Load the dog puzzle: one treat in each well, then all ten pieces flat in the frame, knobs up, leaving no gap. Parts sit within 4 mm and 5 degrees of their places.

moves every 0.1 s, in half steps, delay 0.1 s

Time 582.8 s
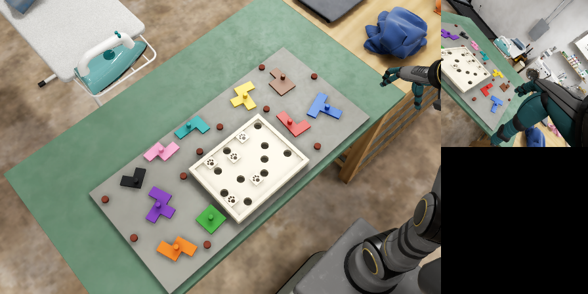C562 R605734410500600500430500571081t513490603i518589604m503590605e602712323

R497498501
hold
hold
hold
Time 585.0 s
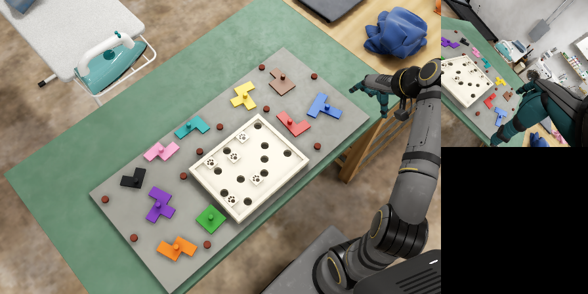C562 R581734403500600500431500573061t513489603i513589604m505536563e576710316

B524544495
B519535496
B513524497
B506512498
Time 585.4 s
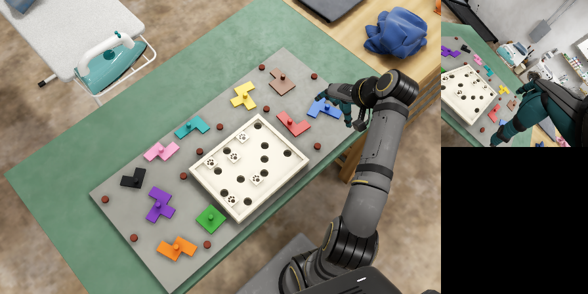C562 R560734397500600500433500574061t513489603i513589604m505536563e555710310

hold
hold
hold
hold
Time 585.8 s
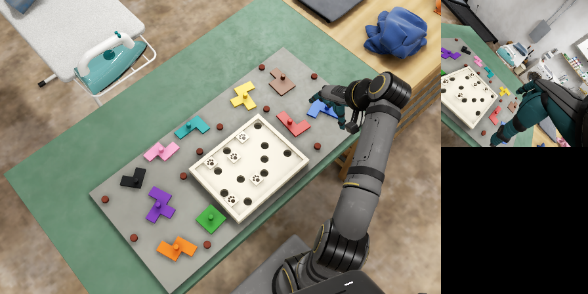C562 R558734396500600500433500574061t513489603i513589604m505536563e552710309

hold
hold
R502516507t500501500i500494501
R504538514t500507501i500489501
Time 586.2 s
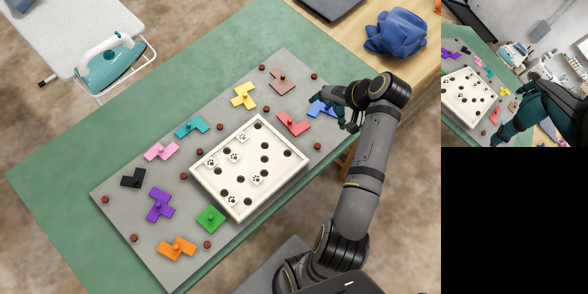C562 R558734396500600500433500574060t513489603i513588604m505536563e552710309

R508570524500502500500t500512501i500485501
R513596534t500515501i500487500
R518620540500504500500t500513500i500487500
R518632545500504500500t500512500i500488500
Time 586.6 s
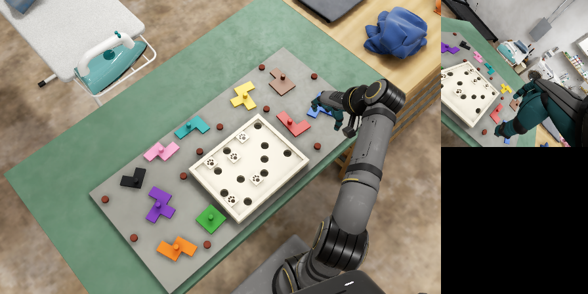C562 R560747401500600500433500575038t513503605i513571605m505536563e551710311

R519638547500506500500t500512500i500495500
R521640548501506498500t500505500i500498500
R521640548501506498500t500506499i500492499m501500499
R521642548501506498500t500499500i500498500
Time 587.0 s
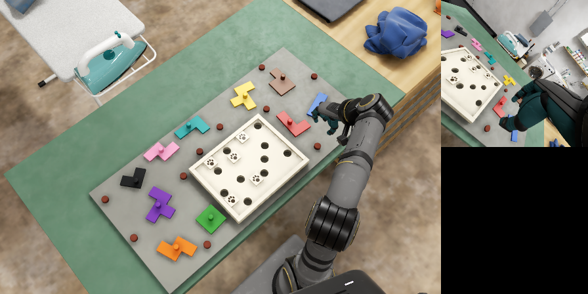C562 R563772409500600500436500577023t513514605i513564605m505536563e549711321

R519642547t500501500i500499500
R520640545501506498500t500512498i501490498m500500499
R519634543t500502500i500501500m500500501
R518626540502506501500t500505500i500497500m499500500
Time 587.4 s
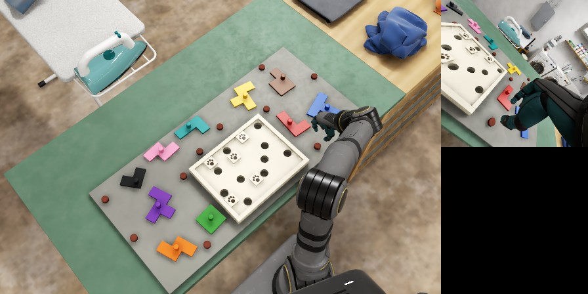C562 R567798417500600499438501579013t513521604i513556604m506536561e547716338

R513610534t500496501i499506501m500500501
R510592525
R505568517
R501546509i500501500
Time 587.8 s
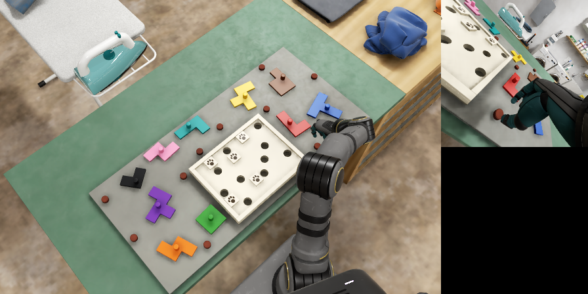C562 R570817423500600499440500580017t513519604i513561605m506536562e548725352

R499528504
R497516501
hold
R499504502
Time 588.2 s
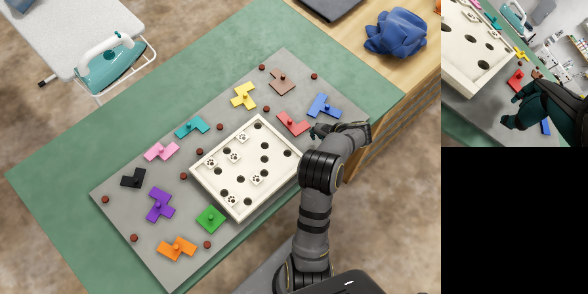C562 R570822423500600500440500580018t513518605i513561605m506536562e549728355

hold
hold
hold
R500480500
R500460500
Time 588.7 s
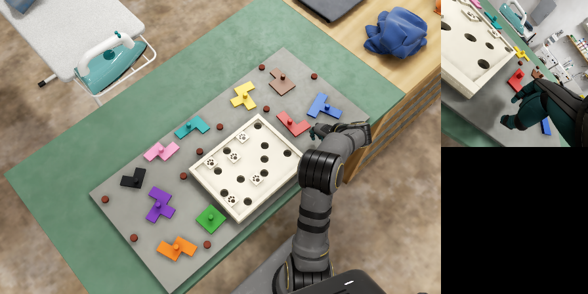C562 R570822424500600500440500580018t513518605i513561605m506536562e550728356

R502442501
R508436501
R521442505
R539452510
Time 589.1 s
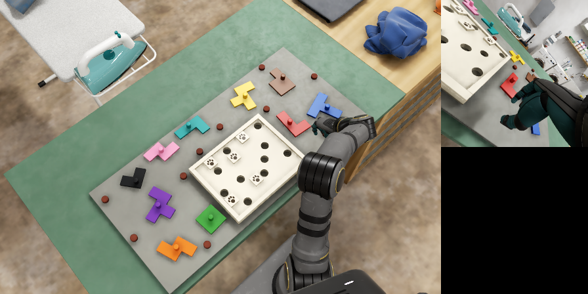C562 R571812424500600500440500580018t513518605i513561605m506536562e549725352

R561464513
R579474517
R589486519
R585496517499500497500
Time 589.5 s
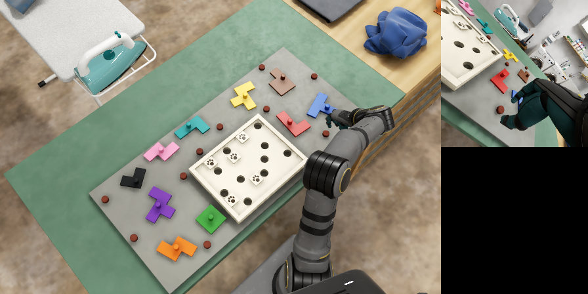C562 R582806426500600500440500580018t513518605i513561605m506536562e552726353

R566506513e530536530
R543514509
R521514505
R509512503
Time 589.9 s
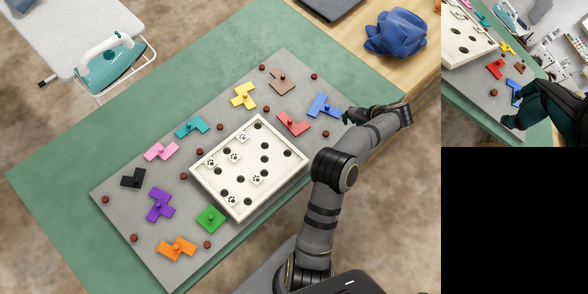C562 R593807428500600499440501580018t513518605i513561605m506536562e558733358

hold
R498504499
R498502499
hold
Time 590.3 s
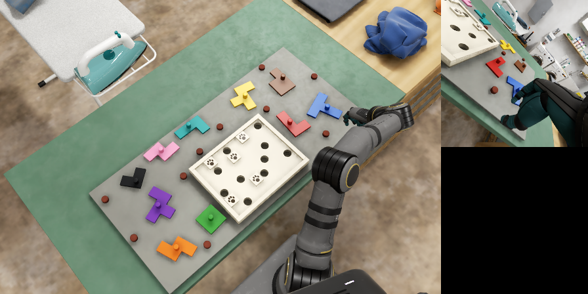C562 R594809429501600499440501580018t513518605i513561605m506536562e559734359

hold
R487500506
R471504511
R448518520502500501500
R432534525
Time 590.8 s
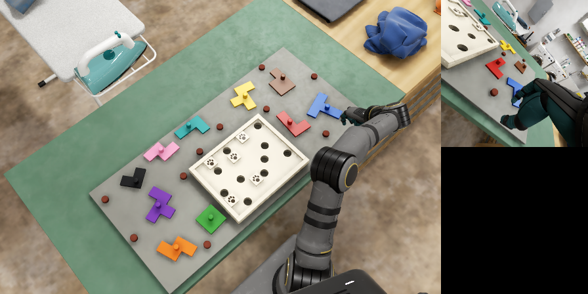C562 R591809430501600500440501580018t513518605i513561605m506536562e558734359

R432544525
R440548521
R457542514
R474536508
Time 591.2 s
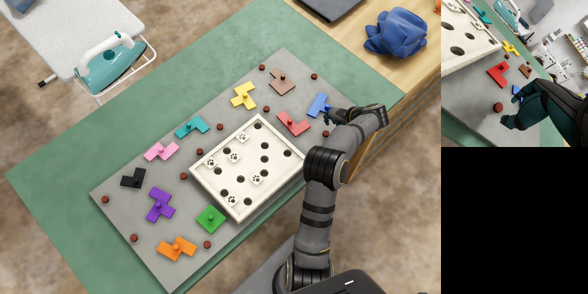C562 R579818434500600500440500580018t513518605i513561605m506536562e553735361

R488524504
R495516502
R499508502
R500504500
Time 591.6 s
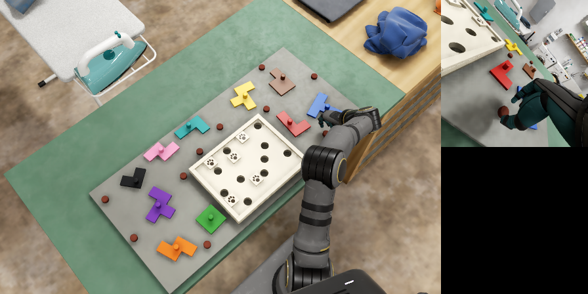C562 R577822435500600500440500580018t513518605i513561605m506536562e553736362

hold
hold
hold
R499506502
R501514503
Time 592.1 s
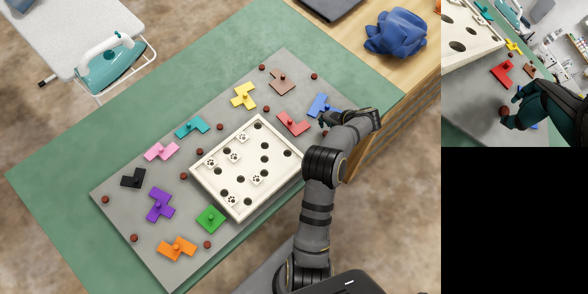C562 R578822435500600500440500580018t513518605i513561605m506536562e553736362

R501518503
R499516502t500503500i500498500
R500510500t500506500i500496500
R500506500i500496500
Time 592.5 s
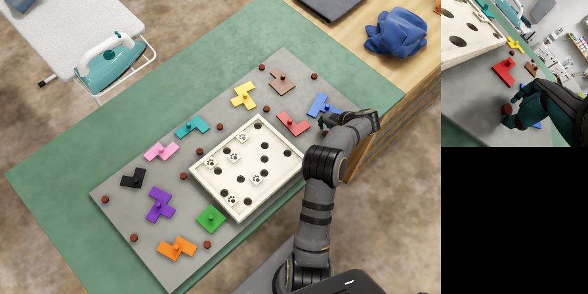C562 R578825435500600500440500580017t513519605i513560605m506536562e554738363

R500504500t500505500i500495500
Rt500504500i500495500
Rt500504500i500495500
Rt500503499i500497499
Rt500507498i501494498m500500498
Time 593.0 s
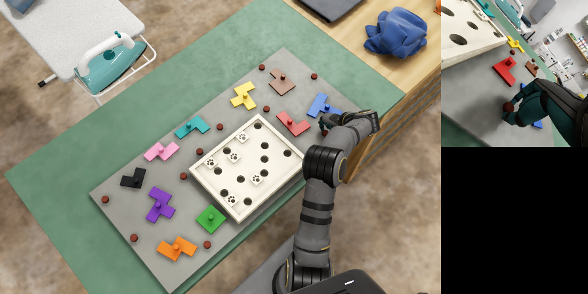C562 R578826435500600500440500580009t513524605i513555606m506536562e554738364

Rt501511497i502490497m500500497
Rt501510497
R498496499t501511497i502489497m500500497
R496484499i501489497m500500497
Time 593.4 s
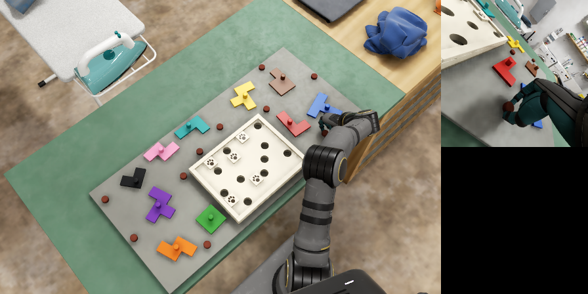C562 R578826435500600500440500580007t513526604i513555605m506536560e554738364

R492470497t501510497
R484460492m500500497
R474458484499500502500
R459460477
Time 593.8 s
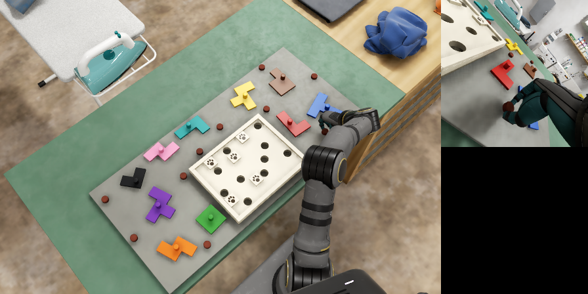C562 R577822434500600500440500580007t513526604i513554605m506536557e553735362

R447466471m500500498e466458465
R433474461
R421482455
R412490450m500501499
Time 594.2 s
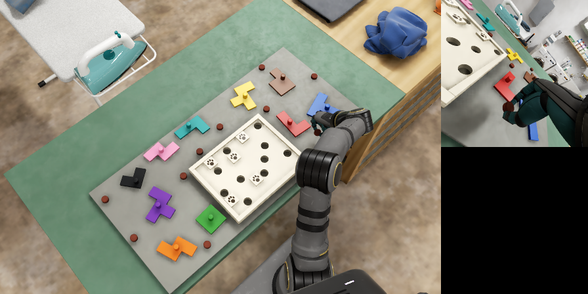C562 R568815429500600501440499580007t513526604i513554605m506536554e548728355

R407494446
R414500450
R428504458
R449510471
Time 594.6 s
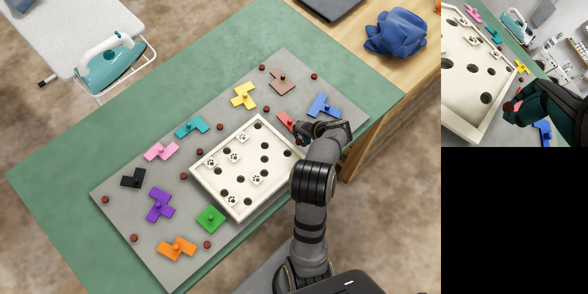C562 R552814420500600501440499580008t513526604i513554605m506537553e543720345

R466514482
R482514491
R492510497
R500508500
